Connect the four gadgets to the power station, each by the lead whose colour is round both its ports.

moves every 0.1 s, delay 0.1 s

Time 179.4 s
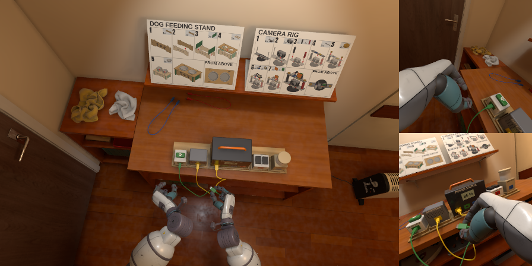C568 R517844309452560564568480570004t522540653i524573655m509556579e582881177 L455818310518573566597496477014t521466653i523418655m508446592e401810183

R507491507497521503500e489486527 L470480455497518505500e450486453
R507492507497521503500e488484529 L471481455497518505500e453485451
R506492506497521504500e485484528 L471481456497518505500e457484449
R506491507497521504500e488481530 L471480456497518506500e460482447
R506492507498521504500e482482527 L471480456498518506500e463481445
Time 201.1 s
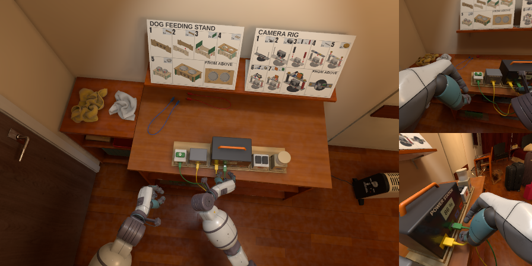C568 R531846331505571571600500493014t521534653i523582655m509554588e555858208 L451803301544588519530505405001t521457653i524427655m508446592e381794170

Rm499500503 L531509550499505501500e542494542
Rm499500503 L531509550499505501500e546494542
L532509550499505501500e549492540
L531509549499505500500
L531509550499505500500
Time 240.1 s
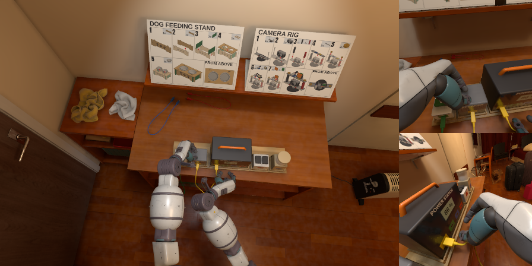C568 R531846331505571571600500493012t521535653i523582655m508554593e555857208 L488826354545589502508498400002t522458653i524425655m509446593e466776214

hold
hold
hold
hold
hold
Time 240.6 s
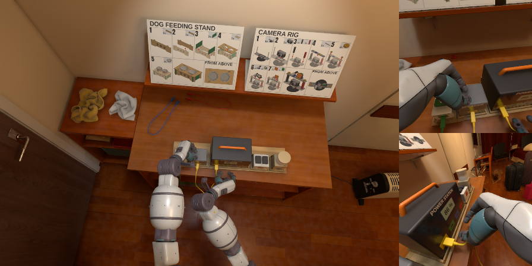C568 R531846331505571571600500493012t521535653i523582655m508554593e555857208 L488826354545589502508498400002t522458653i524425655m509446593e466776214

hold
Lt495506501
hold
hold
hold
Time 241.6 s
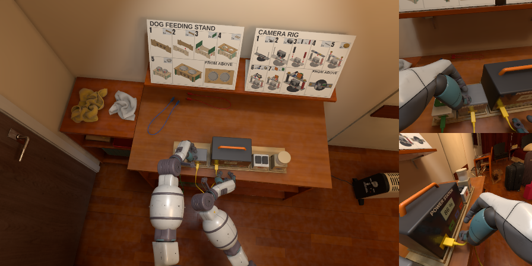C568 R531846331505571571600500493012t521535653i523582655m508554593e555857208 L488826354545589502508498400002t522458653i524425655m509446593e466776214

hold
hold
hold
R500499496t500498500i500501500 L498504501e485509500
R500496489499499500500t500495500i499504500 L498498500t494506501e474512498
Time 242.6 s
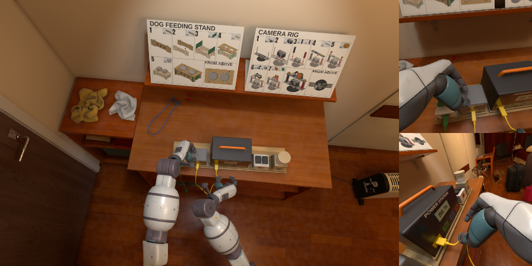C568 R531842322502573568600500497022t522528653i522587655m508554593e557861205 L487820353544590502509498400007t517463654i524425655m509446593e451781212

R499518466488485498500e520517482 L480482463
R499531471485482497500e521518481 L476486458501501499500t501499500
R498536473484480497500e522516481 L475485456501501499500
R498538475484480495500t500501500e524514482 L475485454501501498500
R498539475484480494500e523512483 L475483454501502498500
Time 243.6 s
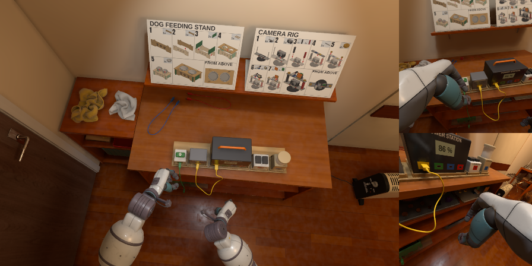C568 R527872290487597521582498558023t522528653i522588655m508554593e579875187 L465802312546589508507505400003t521459653i524425655m509446593e393790183

R495540475488480489500e522504490 L474484455
R496542475489480488500 L474484455501502499500
R497542476490480486500 L475483455
R499544476492480485500 L474484455501501499500e471496459
R500544478493481484500 L475483455501501498500e472494457
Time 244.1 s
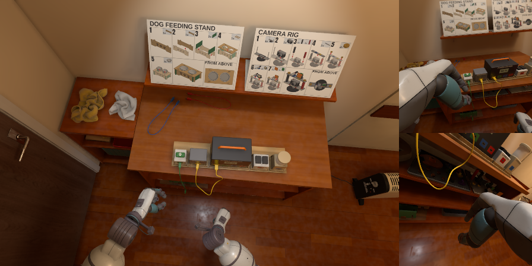C568 R526893276505600500556497583022t522528653i522588655m508554593e590877182 L452794290547588510506508401003t521459653i524425655m509446593e376790164

R501545478494482483500 L474484455
R500545478495482483500 L474484455501501499500
R501546477497482483500e517499494 L474484456501502499500
R501546476498482483500e516499495 L475483456501502499500
R501545476499482483500e513499494 L475483456501501499500
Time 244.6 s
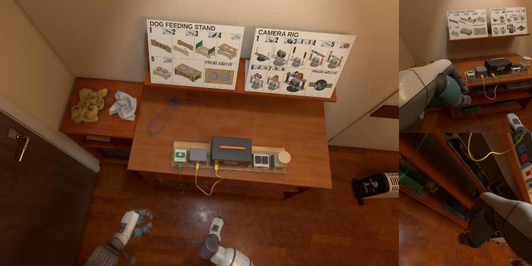C568 R527916265535594497525494597022t522528653i522588655m508554593e599877179 L439786268548587513505512401003t521459653i524425655m509446593e363788142

R501545476500482483500e510501492 L475484457501501499500
R501540478501485485500e507501493 L478486462
R502533482501488488500 L482489470500501499500
R501520490501492493500 L489493482500501499500
R501509496
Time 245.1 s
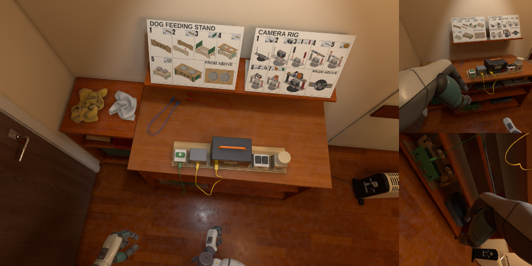C568 R529936254559580510495491599022t522528653i522588655m508554593e603877176 L428778248549586514504514401003t521459653i524425655m509446593e355784121

L499500499
hold
R499500500
L500500500
hold
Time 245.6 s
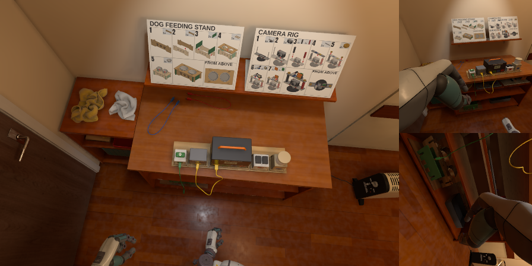C568 R529938253560579513491491599022t522528653i522588655m508554593e604877175 L426777246550586514504514401003t521459653i524425655m509446593e355784118

R500499499
R499499499
hold
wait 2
B501501500
B504503500
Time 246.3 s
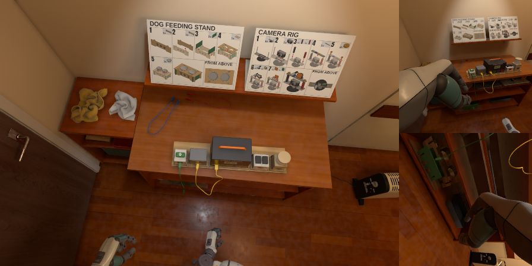C568 R529938252560579512491491599022t522528653i522588655m508554593e603877175 L426777246550586514504514401003t521459653i524425655m509446593e355784118

R500500500 B509508500
B515514501
B521520501
B527524501
B531529501
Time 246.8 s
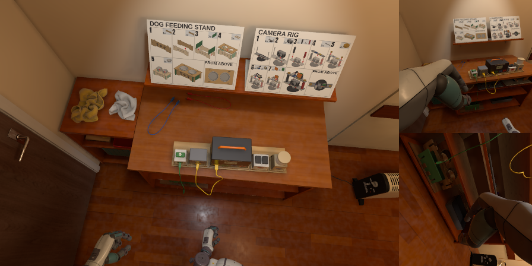C568 R522938256560579513491491599022t522528653i522588655m508554593e597877179 L420777249550586514504514401003t521459653i524425655m509446593e348784122

B535532501
B538536501
B541538501
B542539502
B543539502
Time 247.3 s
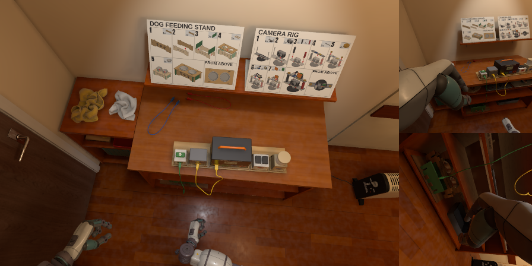C568 R498938270560579513491491599022t522528653i522588655m508554593e570877194 L395777263550586514504514401003t521459653i524425655m509446593e322784136

B542539502
B541538501
B538535501
B535532501
B531529501
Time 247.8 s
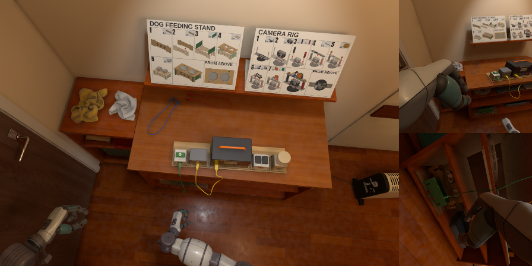C568 R475938282560579513490491599022t522528653i522588655m508554593e550877206 L372778275550586514505514401003t521459653i524425655m509446593e302784147

B526525501
B521519501
B515514501
B510508500
hold
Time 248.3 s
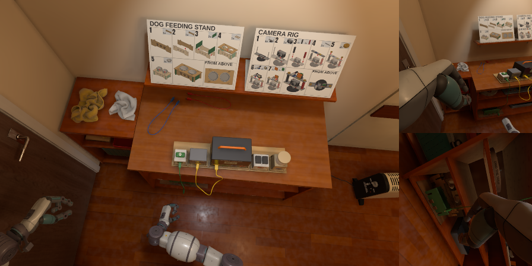C568 R458938291560579513490491599022t522528653i522588655m508554593e534877215 L356778283550586514505514401003t521459653i524425655m509446593e286784155

hold
hold
hold
hold
hold
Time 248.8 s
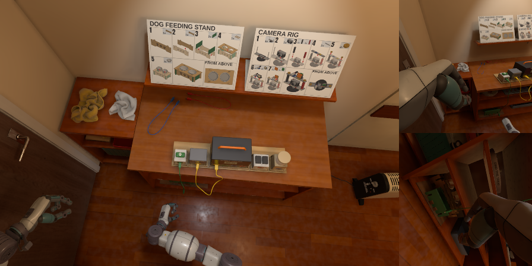C568 R459938292560579513490491599022t522528653i522588655m508554593e534877215 L356777284550586515505514401003t521459653i524425655m509446593e286784155

hold
hold
R499508509500501501500t500498500i500503500
R498517519500502501500t499495500i499505500
R497527530500503502500t500495500i499505500
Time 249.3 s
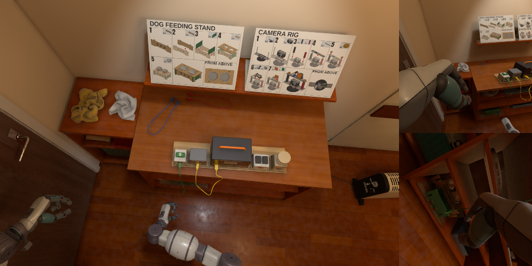C568 R458940294560579513491491599024t522527653i522589655m508554593e533877215 L356777284550586515505514401003t521459653i524425655m509446593e286784155

R497533535500503503500
R496537538500503503500e474498514
R496537540500503503500
R496536540501503504500
R496535537501503504500
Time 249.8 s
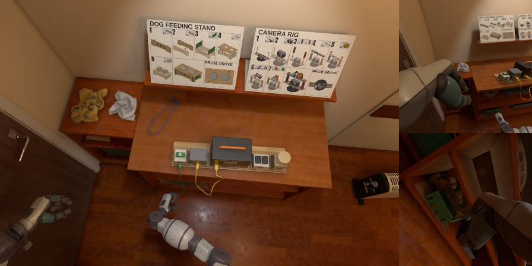C568 R457957312558581509497491600030t522523653i522593655m508554593e520877221 L356777284549586515505514401003t521459653i524425655m509446593e286784155

R497528530501502503500
R497521523500501503500
R498515517501501502500
R499512513501501502500
R499506508
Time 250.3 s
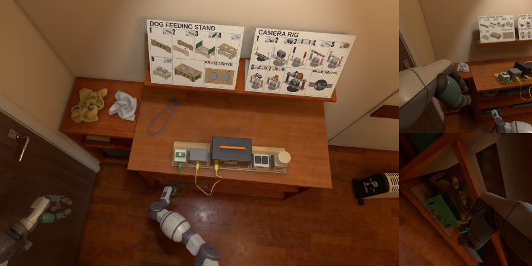C568 R455970325555583507502491600030t522523653i522593655m508554593e504875228 L356777284549586515505514401003t521459653i524425655m509446593e286784155

R500502503
hold
hold
hold
hold
hold
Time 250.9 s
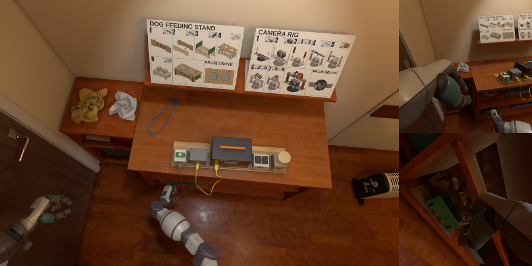C568 R455970326554584507502490600030t522523653i522593655m508554593e504875228 L356777284550586515505514401003t521459653i524425655m509446593e286784155

R501500499
hold
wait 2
R506503503t500503500i500497500
R511505506t500506500i501494500
R516507507501500500500
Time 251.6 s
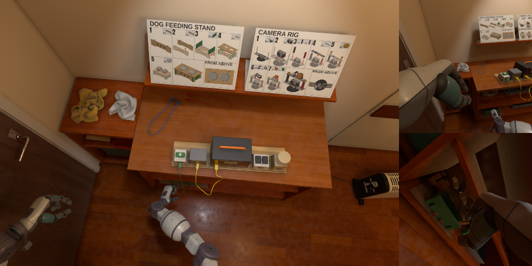C568 R457971326554584507502490600028t522524653i522592655m508554593e505875228 L356777284550586515505514401003t521459653i524425655m509446593e286784155

R515507506t500504500i501495500
R516507504i500496500
R516506503t500512498i501486497m500500498e509498503
R515507501499500500500t500501500i500499500m500501500
R513506500t500499500
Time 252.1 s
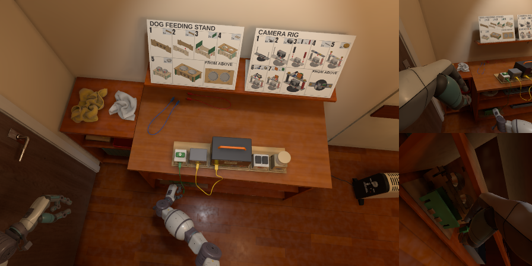C568 R464974329554584508502490599016t522532653i523582654m508554592e508874228 L356777284550586515505514401003t521459653i524425655m509446593e286784155

R508504497498500500500i499506501m500500501
R504501496496499500500
R500499493493499500500
R500499490491499500500
R499500488488499500500
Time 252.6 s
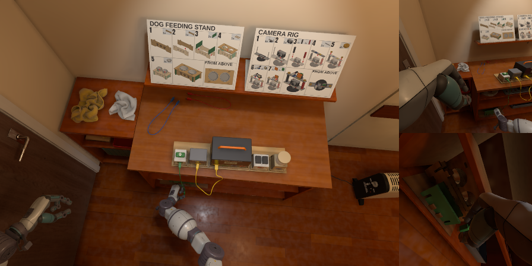C568 R467975326554584502501497600018t522531653i523585655m508554593e511874228 L356777284550586515505514401003t521459653i524425655m509446593e286784155

R499499488485498500500
R498498488484498500500
R499498488483498500500
R499499489484498500500
R499498491485499500500
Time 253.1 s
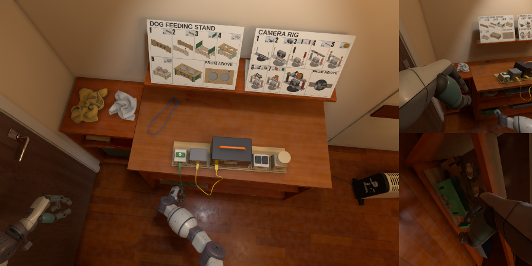C568 R467975320555582485498520598018t522531653i523585655m508554593e512873229 L356777284550586515505514401003t521459653i524425655m509446593e286784155

R499499492488499500500
R499499493490499500500
R500499496494500500500
R500499499496500500500
hold
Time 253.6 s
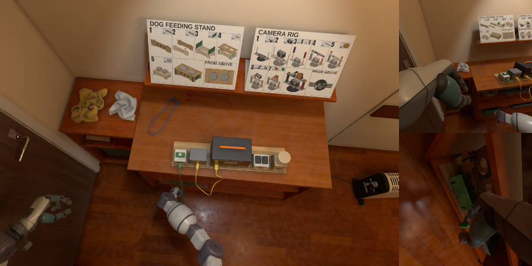C568 R467974315555578470496538592018t522531653i523585655m508554593e510872232 L356777284550586515505514401003t521459653i524425655m509446593e286784155

hold
hold
hold
R502499500505500501500t500501500i500499500
R502498501508500501500t500504500i501496500e516503494
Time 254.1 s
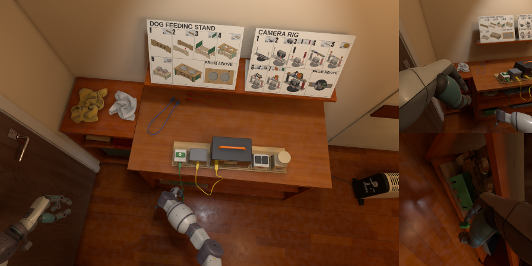C568 R467974315555577469496540592018t522531653i523585655m508554593e509872232 L356777284550586515505514401003t521459653i524425655m509446593e286784155

R502499500507500501500
R500499501i500496500
Rt500503500i500496500
R500500500i500496500
Rt499503500i500496500
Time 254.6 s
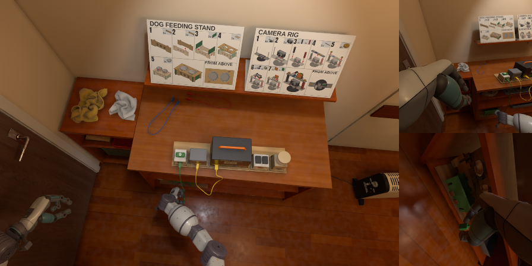C568 R467974316554580475495532595011t522535653i523580655m508554593e514873230 L356777284550586515505514401003t521459653i524425655m509446593e286784155

Ri500496500
Rt500503500i501496500
Rt500503500i500495500
Rt500500501i500499500
Rt500502500i500496499
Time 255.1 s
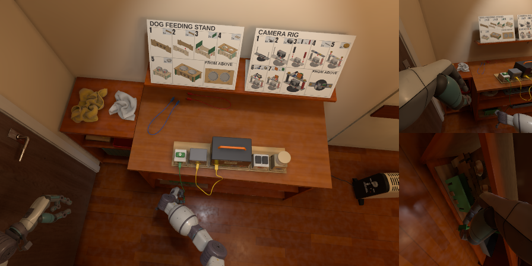C568 R467974316554580475495532595006t521538653i524575655m508554593e514873230 L356777284550586515505514401003t521459653i524425655m509446593e286784155

Rt501507498i501492497m500500496
Rt502512496i502490496
Rt501511497m500500496
Rt501512497i502489497m500500496
Rt501511497m500500496
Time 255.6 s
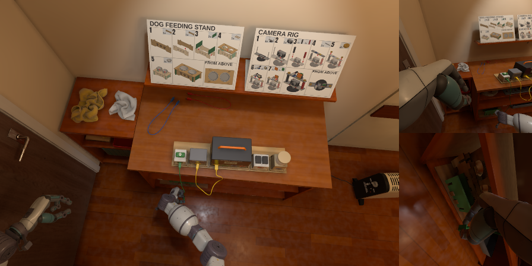C568 R467974316554580475495532595004t522540653i524573654m508554589e514873230 L356777284550586515505514401003t521459653i524425655m509446593e286784155

R500495495m500500496
R500485487m500500496
R497472480500501503500
R493459478501502508500m501500496
R489450479501504514500e539502484
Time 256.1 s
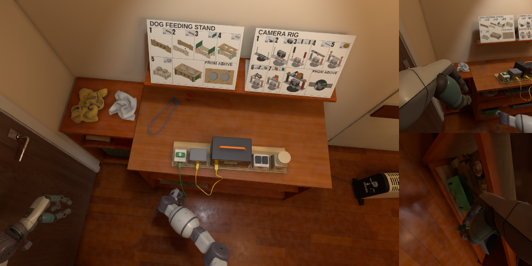C568 R466966310552582475495532595004t521540653i524573655m508554582e523874226 L356777284550586515505514401003t521459653i524425655m509446593e286784155

R486446482500505519500e539500484
R484444486500505523500m500501498e535500484
R484445487500505524500e531501481
R484445486500505524500e527501481
R484446486500505524500e524501480
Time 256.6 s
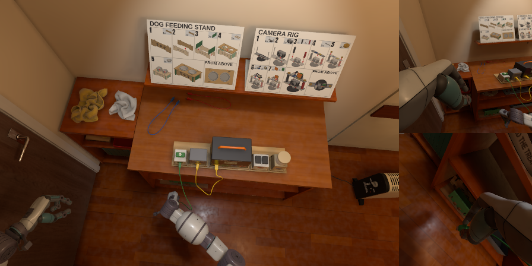C568 R457940302518595475492527596004t521540653i524573655m509555578e541875216 L356777284550586515505514401003t521459653i524425655m509446593e286784155

R483446486500505525500e521501480
R484447486499504525500
R483447486499503525500
R483447486499503525500
R486446488500503524500
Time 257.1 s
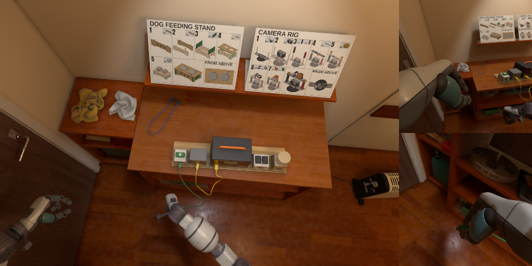C568 R448915295480595476489522597004t521540653i524573655m509555578e548875208 L356777284550586515505514401003t521459653i524425655m509446593e286784155

R491445492501502521500
R497443497502501517500
R504442503504500513500
R510443507505499509500
R513443509506498507500
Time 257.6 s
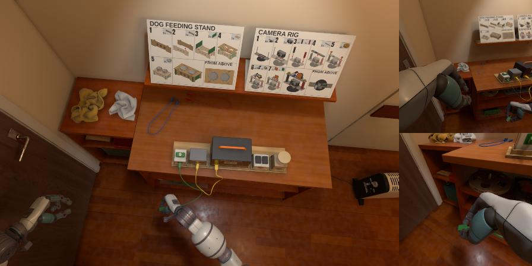C568 R443887292450584480485514598004t521540653i524573655m509555578e553876201 L356777284550586515505514401003t521459653i524425655m509446593e286784155

R514443510506498506500e516487515
R514444510506499506500e515486515
R519448510506503506500e513489509
R527454510505510506500e511495497
R535467508502517505500e507502486
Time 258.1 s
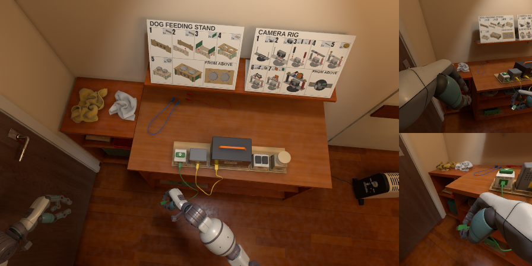C568 R450858298441580489484502599004t521540653i524573655m509555578e560870207 L356777284550586515505514401003t521459653i524425655m509446593e286784155

R538481506500522505500
R539492505499525504500
R538497505499527503500
R538497505500527503500
R537497504500527503500
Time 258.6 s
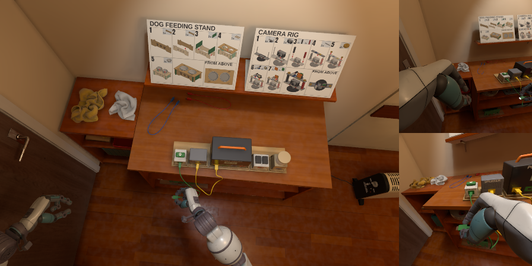C568 R469848302436575514521500598004t521540653i524573655m509556578e561873197 L356777284550586515505514401003t521459653i524425655m509446593e286784155

R538497504500527503500
R537497504500527503500
R537497505501527503500
R536497505501528503500e475512492
R536497505501528503500e475511496
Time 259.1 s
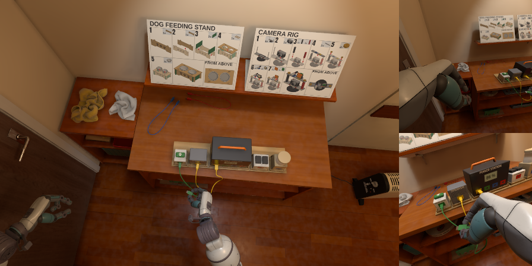C568 R488845305444571542562503578004t521540653i524573655m509556578e551881187 L356777284550586515505514401003t521459653i524425655m509446593e286784155

R536496505502528503500e474510499
R536497505502527503500e473509502
R535497505502527502500e473507506
R535497506502528502500e473505511
R534496507502528502500e474504514
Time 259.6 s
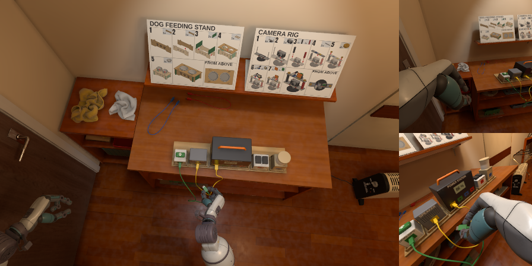C568 R508843309465566566590506543004t521540653i524573655m509556578e539885186 L356777284550586515505514401003t521459653i524425655m509446593e286784155

R534497507502528502500e475503517
R534496507503527501500e478501519
R530497506503525500500e481500519
R525498505502521500500e485498517
R516499504501515500500
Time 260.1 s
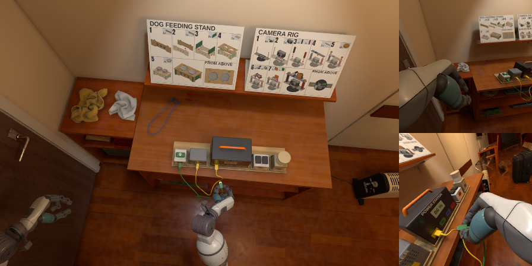C568 R526840312496562578600508499004t521540653i524573655m509556578e528887194 L356778284550586515505514401003t521459653i524425655m509446593e286784155

hold
R501500501
hold
hold
Rt502511497
hold
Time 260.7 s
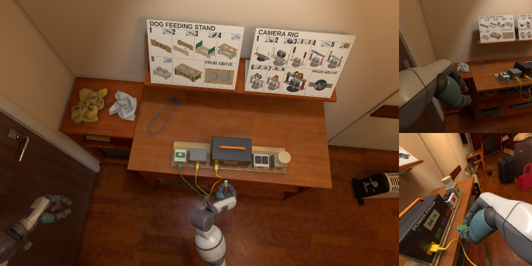C568 R531840313506561579599508486004t521540653i524573655m509556578e525886197 L356777284550586515505514401003t521459653i524425655m509446593e286784155

L502501501
R500501502 L512503506
R500501504 L524506513499501500500
R501502505 L538510520499502501500
R501503506500501501500 L547512525499502501500
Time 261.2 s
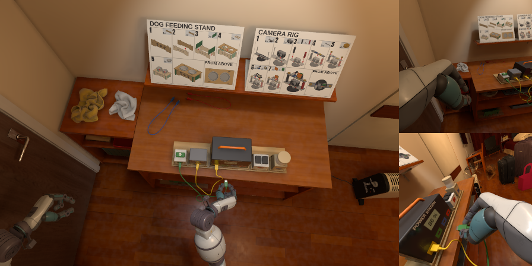C568 R531840314507561579599508486004t522540653i524573655m509556578e525886198 L360778286550586514505514401003t521459653i524425655m509446593e287785159

R500503507 L552513527499502501500e515505547
R500502507 L552512527499502501500e517503547
R500502507499500501500 L551512527499502501500e520504548
R500502508 L552513527499501501500e523506548
R500503509 L552514527499501501500e525505547
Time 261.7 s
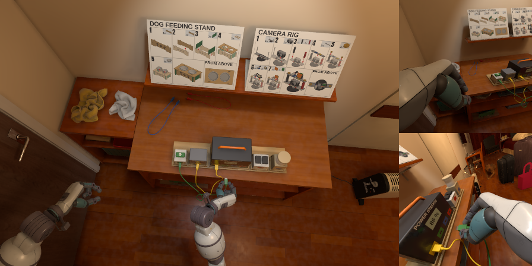C568 R531841317507562578598509485004t522540653i524573655m509556578e524886200 L385785299549587510501511401003t521459653i524425655m509446593e296788183

R500503510500501501500 L552513527499502501500e527505545
R500503510 L552513527499502501500e529505544
R500503510500501501500 L552513527499502501500e532503544
R500504509 L552514527499501501500e533503542
R500503509499500501500 L552513527499501501500e535502540
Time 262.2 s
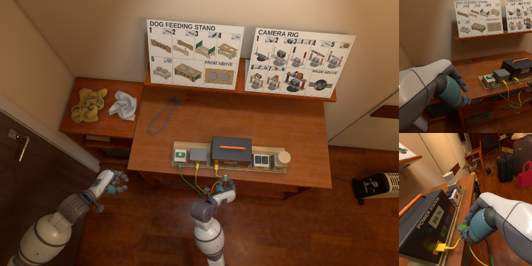C568 R531843322507562578598510483004t522540653i524573655m509556578e522885203 L412792312547588506497508400003t521459653i524425655m509446593e310790206

R500503509499500501500 L552513527499502501500e537502539
R500502508500501501500 L552513527e539502537
R500503507 L551514527499502501500e540502535
R500501506500500501500 L551513527e542501533
R500502505 L552513527499502501500e545501532
